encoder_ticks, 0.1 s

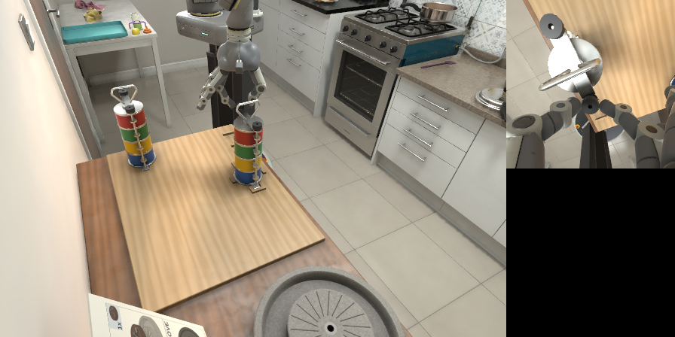R joints -50 41 2 80 -20 68 88, 462 501 257, 0 0 -100, 58 -81 0, 25, tips 0 -26 175, 30 109 169, 0 23 178, -30 110 168. Torso joints 855. Base. Camera 1110 1019 701, -62 -45 -64, -59 80 1
1479,2517,2068,2962,1820,2825,3046,25,0,-26,175,30,109,169,0,23,178,-30,110,168,855,0,0,2048

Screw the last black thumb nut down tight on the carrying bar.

1523,2521,2135,2959,1768,2830,2769,26,0,-27,175,30,112,167,0,24,178,-30,113,166,855,0,0,2048
